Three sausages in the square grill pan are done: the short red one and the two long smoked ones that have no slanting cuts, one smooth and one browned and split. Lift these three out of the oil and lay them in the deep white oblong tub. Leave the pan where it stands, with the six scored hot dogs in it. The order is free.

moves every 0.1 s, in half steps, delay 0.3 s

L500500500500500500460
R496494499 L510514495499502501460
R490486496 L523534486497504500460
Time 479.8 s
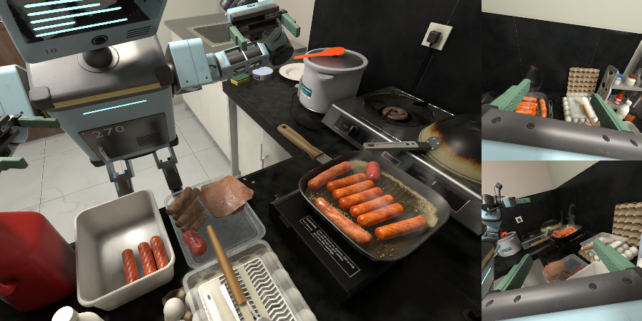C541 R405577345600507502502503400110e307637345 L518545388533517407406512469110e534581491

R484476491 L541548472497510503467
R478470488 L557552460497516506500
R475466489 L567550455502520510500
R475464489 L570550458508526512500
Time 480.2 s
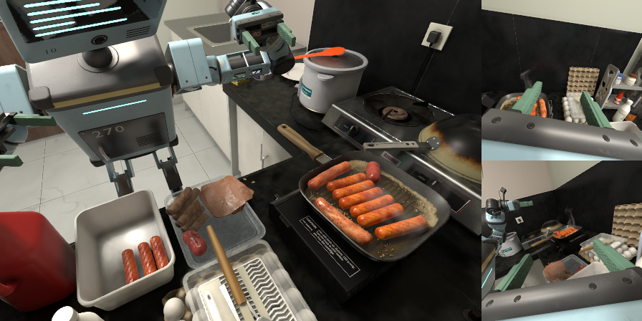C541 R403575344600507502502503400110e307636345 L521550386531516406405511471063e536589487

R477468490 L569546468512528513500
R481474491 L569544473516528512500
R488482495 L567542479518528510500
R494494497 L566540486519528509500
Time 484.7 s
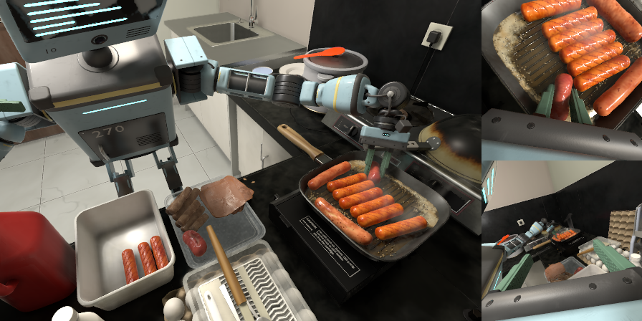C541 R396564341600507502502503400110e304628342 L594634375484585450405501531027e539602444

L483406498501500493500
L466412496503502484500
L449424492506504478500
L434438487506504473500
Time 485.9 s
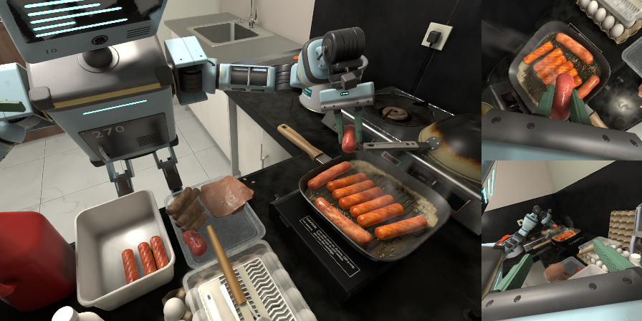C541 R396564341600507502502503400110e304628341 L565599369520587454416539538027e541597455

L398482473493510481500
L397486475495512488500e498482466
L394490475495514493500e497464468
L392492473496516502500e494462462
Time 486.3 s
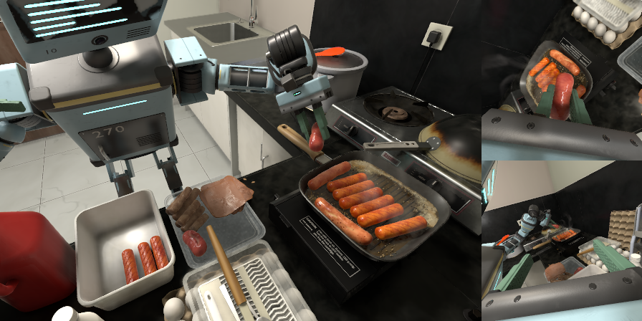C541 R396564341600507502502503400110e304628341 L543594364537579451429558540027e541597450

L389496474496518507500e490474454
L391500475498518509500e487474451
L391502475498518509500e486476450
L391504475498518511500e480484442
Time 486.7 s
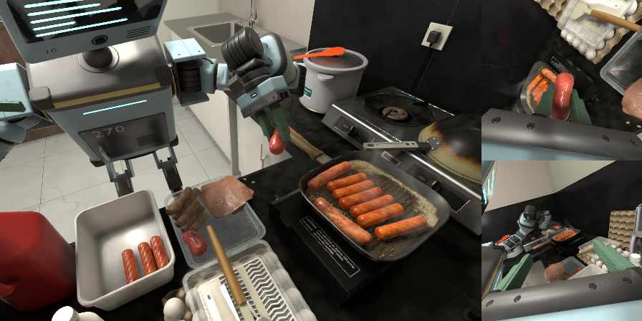C541 R396564341600507502502503400110e304628341 L520592358535574443437564544027e540591441

L388506475501518514500
L387512477505518518500
L387514477507518519500
L388520478508518521500
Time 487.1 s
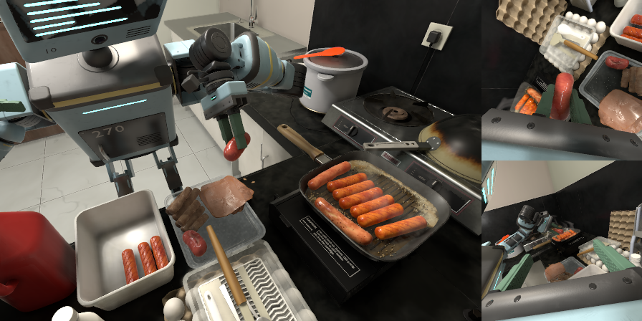C541 R396564341600507502502503400110e304628342 L496592353522575438438560551027e536586429

L390524479511516521500
L393528479514514518500
L394532480515512516500
L398540482515512513500
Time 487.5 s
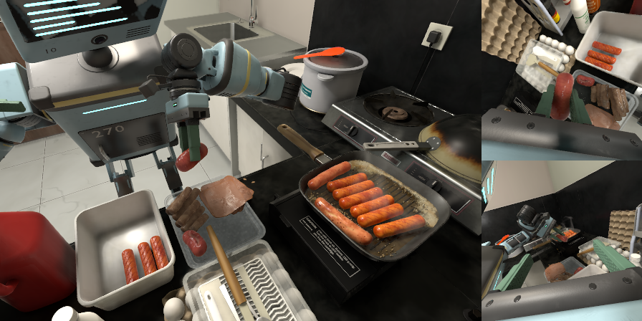C541 R396564341600507502502503400110e304628342 L471595348503580440438548562027e528587413

L403550483515510511500
L410562484515508508500
L420572485514506505500
L436584488511506502500
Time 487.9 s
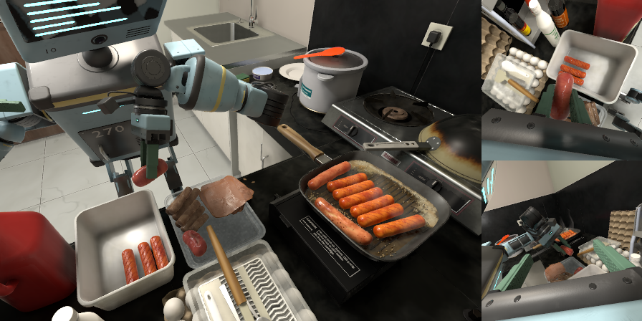C541 R396564341600507502502503400110e304628342 L447602343487586450440533572027e517590399

L454592491507504501500
L473586494504502501500
L487572496503500500500
L496546499
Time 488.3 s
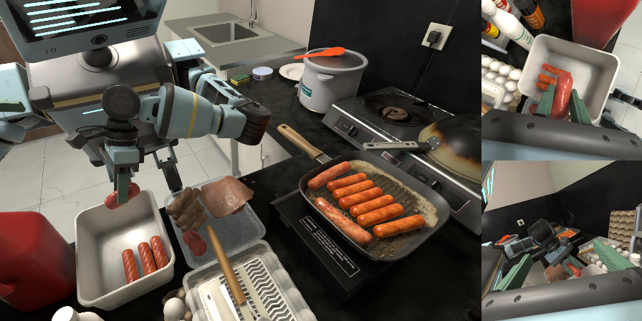C541 R396564340600507502502503400110e304628342 L430618340482590461442523579027e505598389

hold
hold
hold
hold
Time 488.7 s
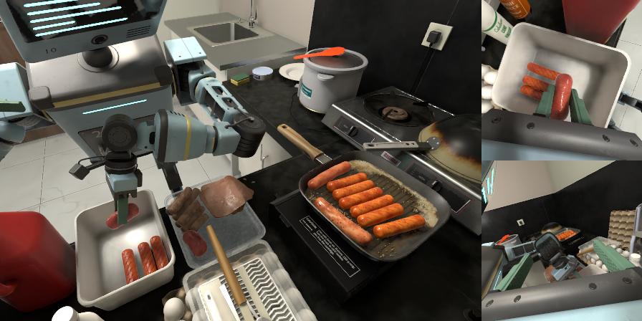C541 R396564340600507502502503400110e304628342 L425634340482591463443521579027e503606389

hold
hold
hold
hold
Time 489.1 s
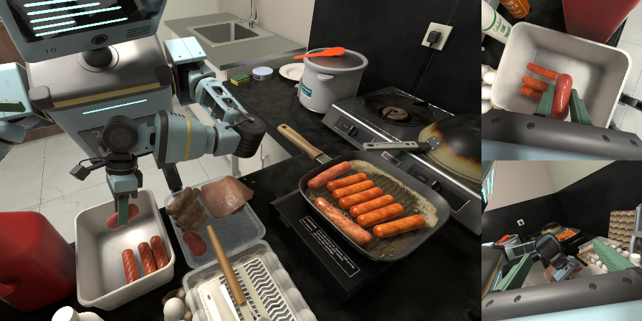C541 R396564341600507502502503400110e304628342 L425634340482591463443521579027e503606389

hold
hold
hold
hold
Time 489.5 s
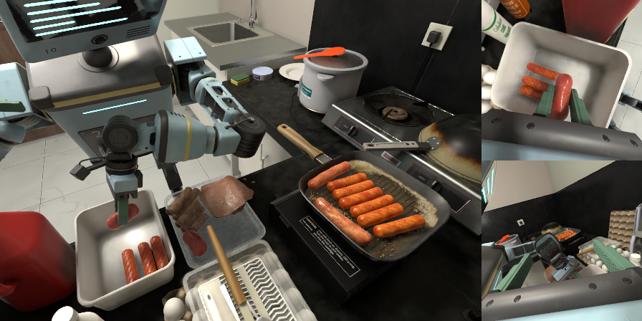C541 R396564341600507502502503400110e304628342 L426634340482591463443521579027e503606389

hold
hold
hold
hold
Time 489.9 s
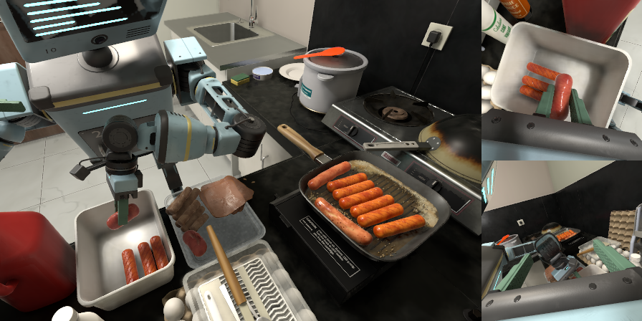C541 R396564341600507502502503400110e304628342 L426634340482591463443521579027e503606389

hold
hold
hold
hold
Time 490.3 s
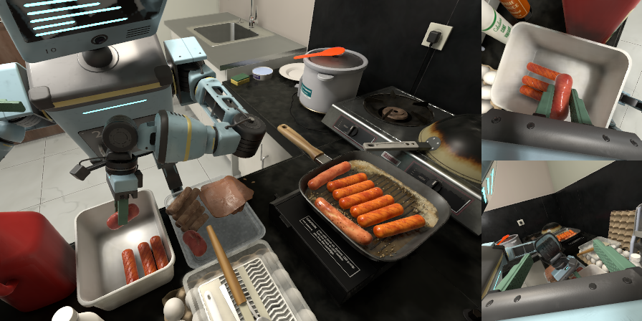C541 R396564341600507502502503400110e304628342 L426634340482591463443521579027e503606389

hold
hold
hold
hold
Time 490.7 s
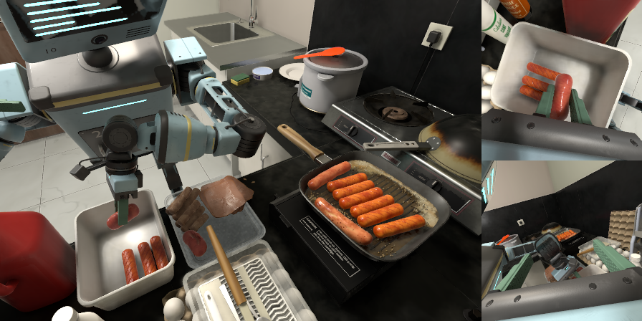C541 R396564341600507502502503400110e304628342 L426634340482591463443521579027e503606389

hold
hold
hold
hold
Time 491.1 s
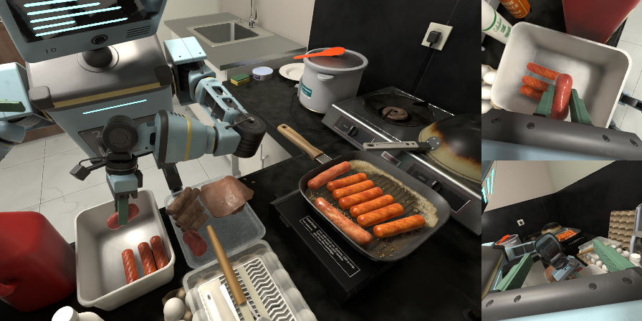C541 R396564341600507502502503400110e304628342 L426634340482591463443521579027e503606389

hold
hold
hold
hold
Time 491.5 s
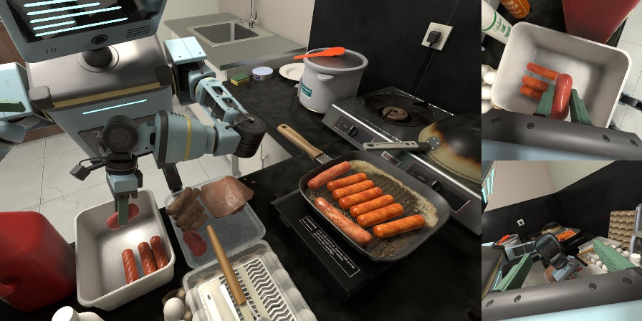C541 R396564341600507502502503400110e304628342 L426634340482591463443521579027e503606389

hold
L495524503503500503500
L489548506506502505500
L490562505507502507500
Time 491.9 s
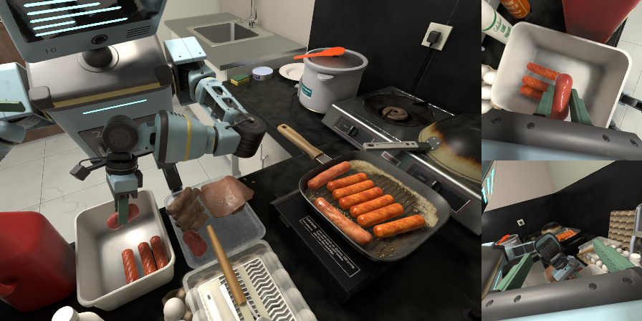C541 R396564341600507502502503400110e304628342 L426634340482591463443521579027e503606389

L493564502507500507500
L495564503
L496558502502500504500
L499550501
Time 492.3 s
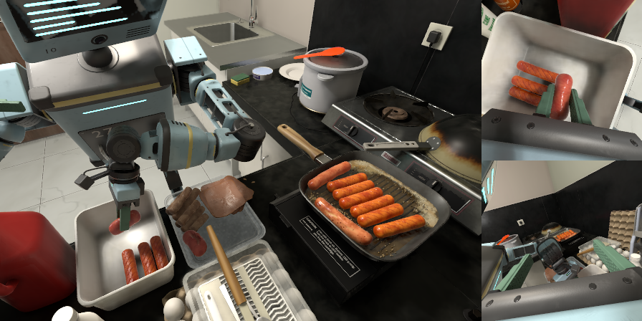C541 R396564341600507502502503400110e304628342 L424642341478592466443516581027e503612391

L500540500
L501530499
L501524499500500500514
L500512500
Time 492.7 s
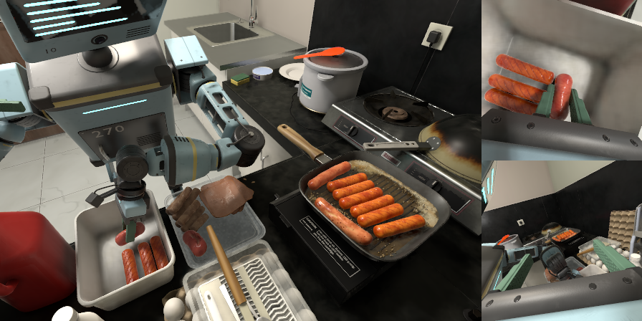C541 R396564341600507502502503400110e304628342 L423655341476592469443512581027e503619394

hold
hold
hold
L500500500
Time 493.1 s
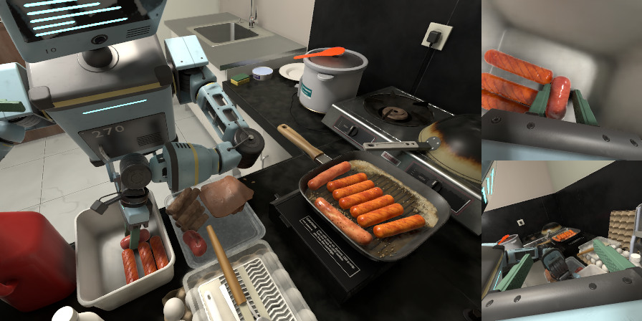C541 R396564341600507502502503400110e304628342 L423661341476592469443512581041e503622395

hold
hold
L500468500e502476489
L500434500
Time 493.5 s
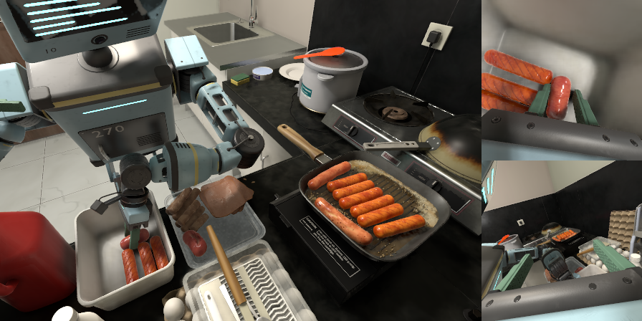C541 R396564341600507502502503400110e304628342 L423660341476592469443512581041e503622395

L501410501499500499500
L501400501497500497500
L507394501493502496500
L514394502489502498500
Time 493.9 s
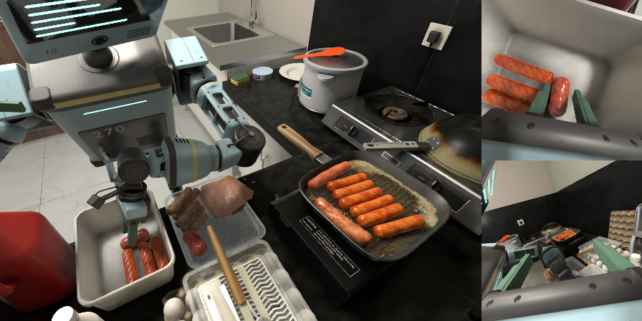C541 R396564341600507502502503400110e304628341 L423654341476592469442512581041e504618393

L531398504483502495500
L546404506477502493492
L561414507472502489500
L571424507471502485500
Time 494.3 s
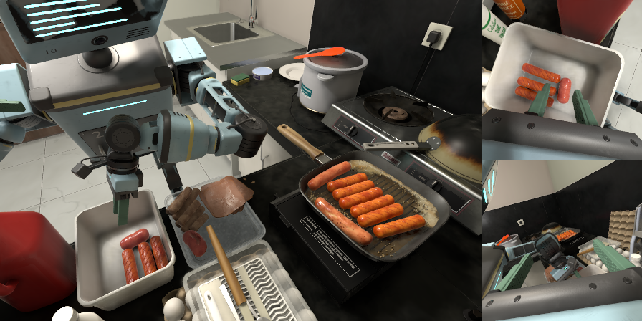C541 R396564340600507502502503400110e304628341 L425631341477590464443518580041e504605390

L580438510471502482500
L584452511470500479500
L587460511473500476500
L590468513474498475500
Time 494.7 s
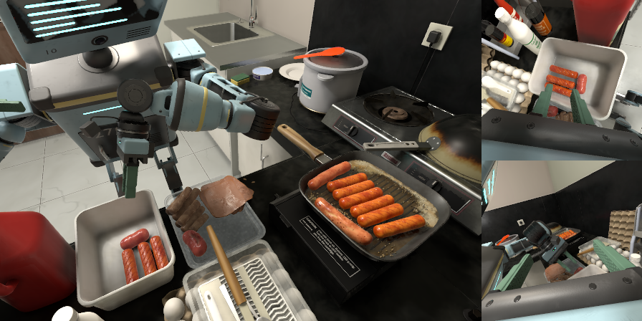C541 R396564341600507502502503400110e304628341 L438611342484583446447538576033e514595396

L599474516476494473500
L606478517480490474500
L609484519492488479500
L609492522503486484500e537490579
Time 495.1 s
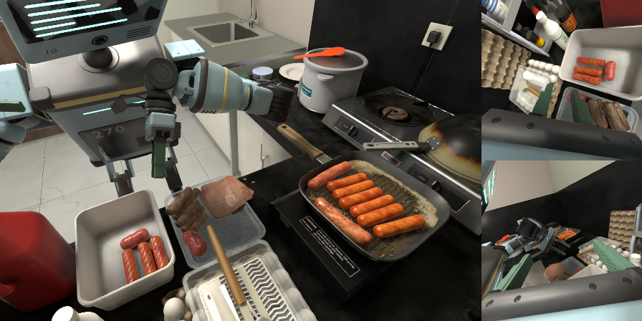C541 R396564341600507502502503400110e304628341 L457602345497571430456562565033e525591409

L609498525513484488500e531484576
L609502525518484492500e524488569
L609506528524484497500e519496563
L604510528528486501500
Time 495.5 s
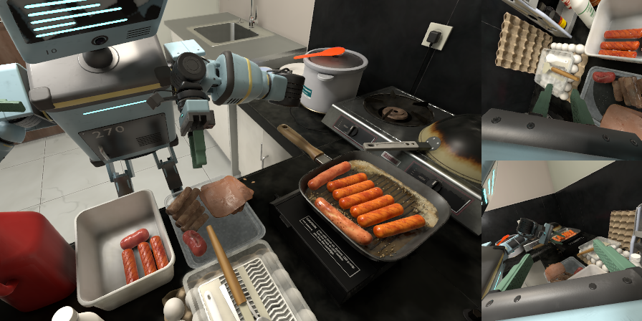C541 R396564341600507502502503400110e304628341 L480599349514565425462573557033e535590426

L592510526531490504500
L579514525535492509500
L569512524535494512500
L564512522535496512500
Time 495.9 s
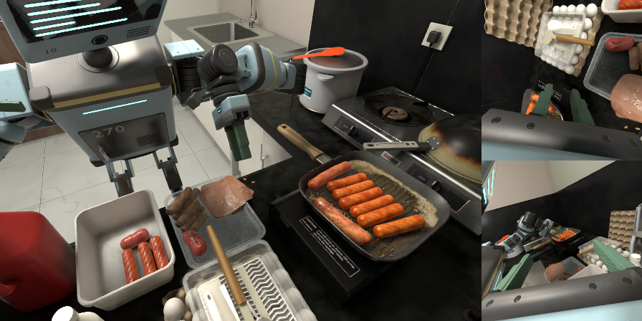C541 R396564341600507502502503400110e304628341 L504600355524576440458564564033e539588440

L558512519533498514500
L555514520534498517500e498482496
L552512520533500517500e498470496
L552510520532500515500e498470493
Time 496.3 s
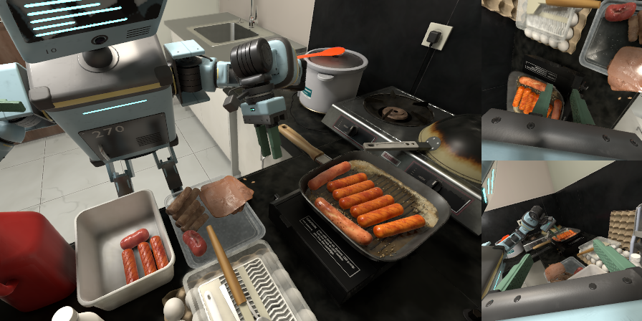C541 R396564341600507502502503400110e304628341 L520603360520590462450542576033e540587443

Re497500500 L552512520532500515500e495470488
L552512520531500517500e492468485
L552512520532500518500e489468479
L555512520531500517500e487472472
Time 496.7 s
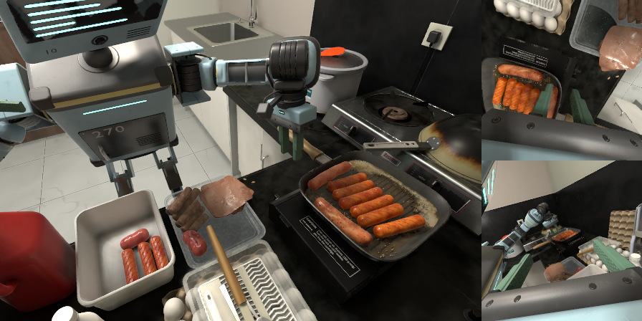C541 R396564341600507502502503400110e304628341 L532606365508599487447516583033e539582441

L558514519529500518500e485476463
L558518519529500518500e480472453
L559520518524500516500e476466455
L560522516519498512500e473476449
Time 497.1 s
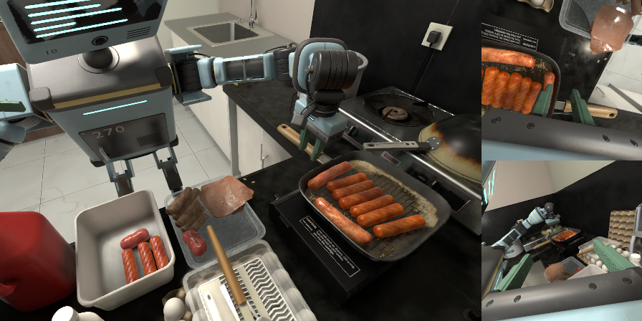C541 R396564341600507502502503400110e304628341 L544609369495599511446488584033e537576437

L559524515516498512500e467490435
L550532513512500508500e473508441
L540538509506500503500
L524530506
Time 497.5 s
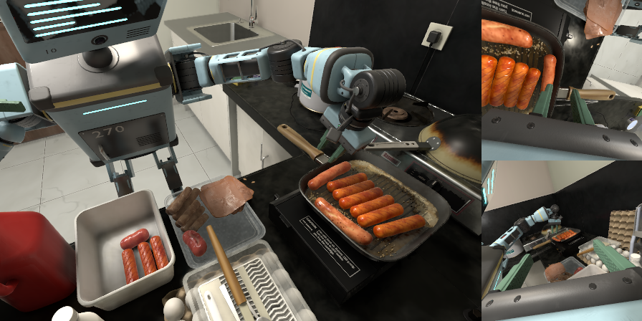C541 R396564341600507502502503400110e304628341 L557613373482594529449466579033e532570426

L510514504503500500500
hold
L499500499500500500500
hold
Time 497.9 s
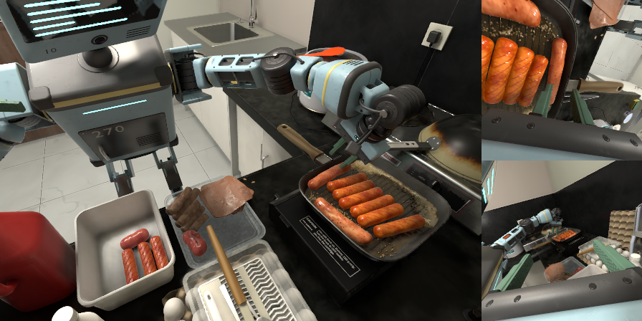C541 R396564340600507502502503400110e304628342 L566620376478591534450459577033e528573416

hold
hold
hold
hold
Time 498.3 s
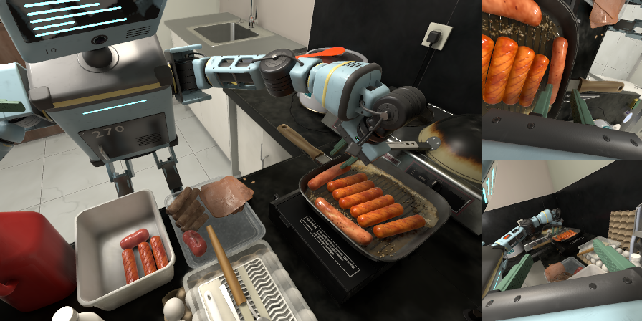C541 R396564341600507502502503400110e304628342 L566620376478591535450459577033e528574415

hold
hold
hold
hold
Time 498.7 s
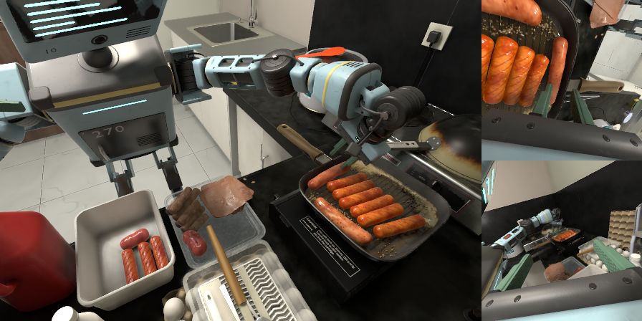C541 R396564341600507502502503400110e304628342 L566620376478591535450459577033e528574415

hold
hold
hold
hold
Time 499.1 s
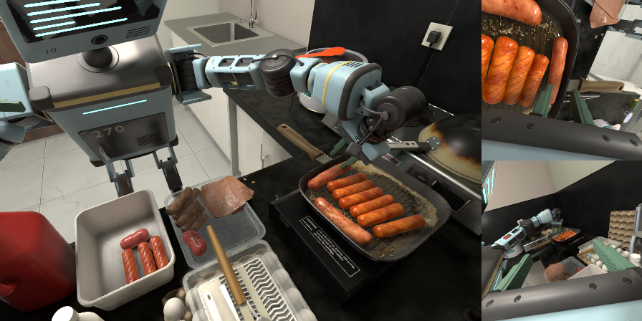C541 R396564341600507502502503400110e304628342 L566620376478591535450459577033e528574415

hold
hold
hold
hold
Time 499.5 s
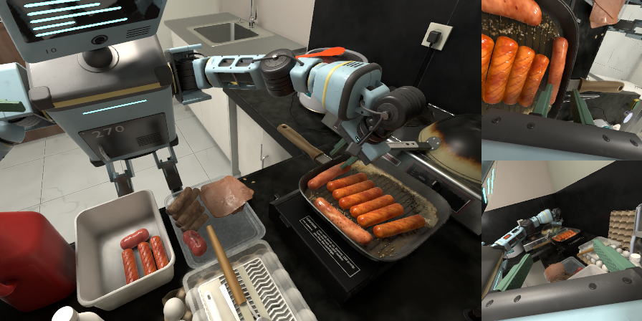C541 R396564341600507502502503400110e304628342 L566620376478591535450459577033e528574415

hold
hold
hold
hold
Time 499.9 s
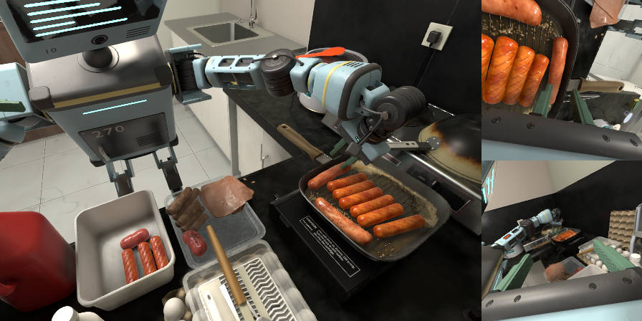C541 R396564341600507502502503400110e304628342 L566620376478591535450459577033e528574415

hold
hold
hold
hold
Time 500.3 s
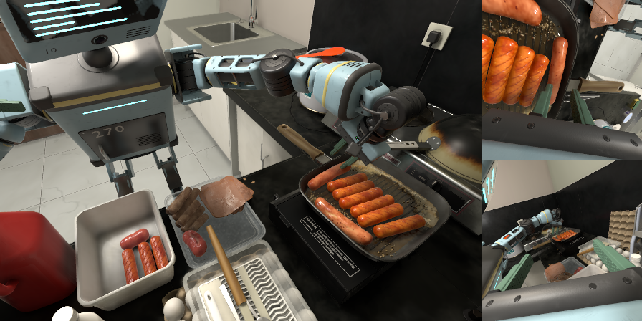C541 R396564341600507502502503400110e304628342 L566620376478591535450459577033e528574415

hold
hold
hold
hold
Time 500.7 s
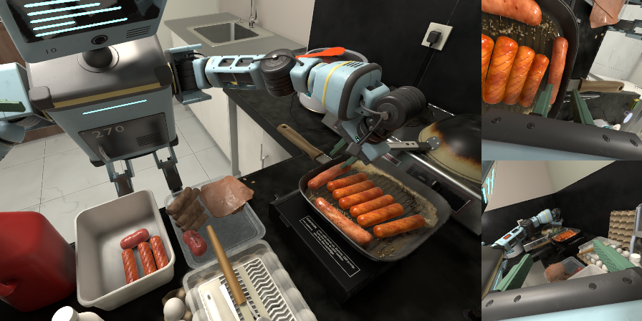C541 R396564341600507502502503400110e304628342 L566620376478591535450459577033e528574415

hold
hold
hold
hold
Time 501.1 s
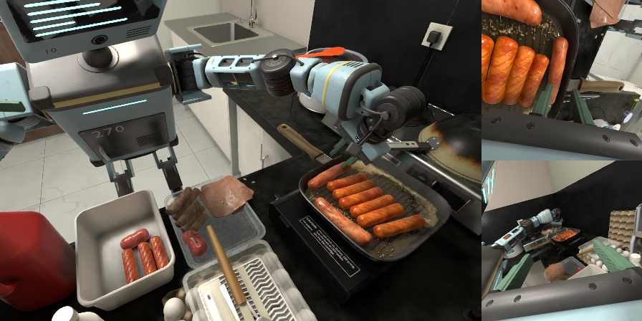C541 R396564341600507502502503400110e304628342 L566620376478591535450459577033e528574415

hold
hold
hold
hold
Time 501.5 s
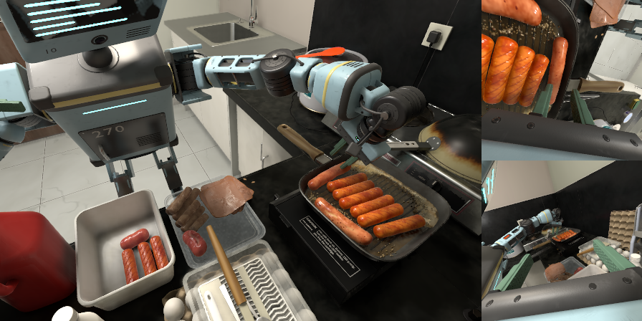C541 R396564341600507502502503400110e304628342 L566620376478591535450459577033e528574415

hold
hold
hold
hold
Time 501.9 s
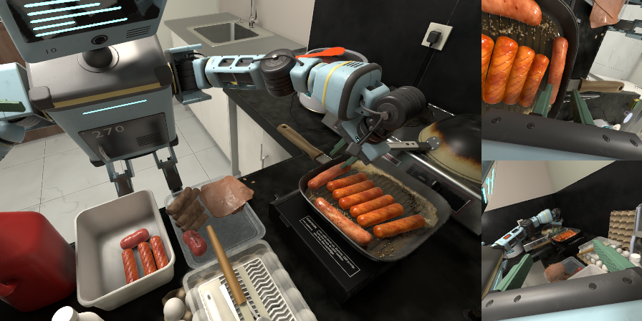C541 R396564341600507502502503400110e304628342 L566620376478591535450459577033e528574415

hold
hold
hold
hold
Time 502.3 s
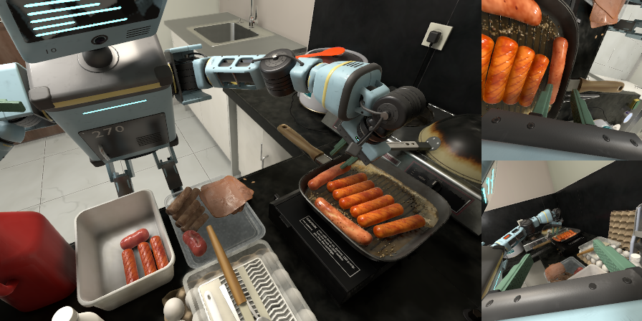C541 R396564341600507502502503400110e304628342 L566620376478591535450459577033e528574415

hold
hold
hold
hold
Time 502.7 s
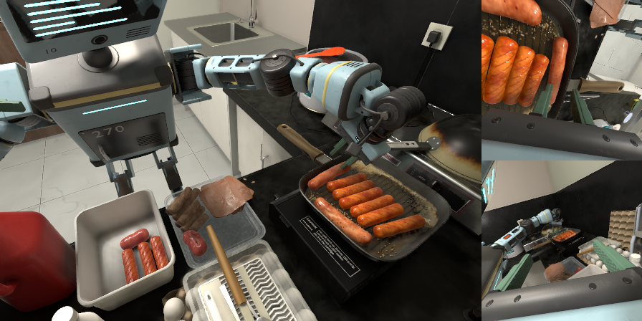C541 R396564341600507502502503400110e304628342 L566620376478591535450459577033e528574415

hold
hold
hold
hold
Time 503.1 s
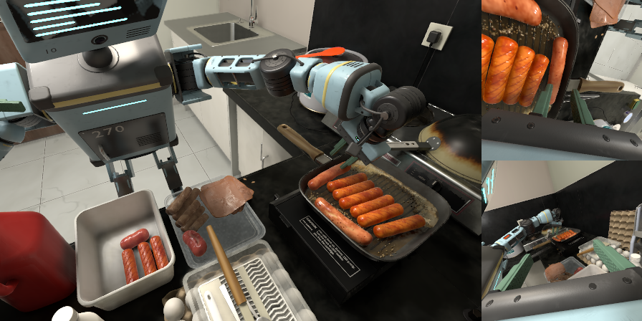C541 R396564341600507502502503400110e304628342 L566620376478591535450459577033e528574415

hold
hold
L499518504
L499534507
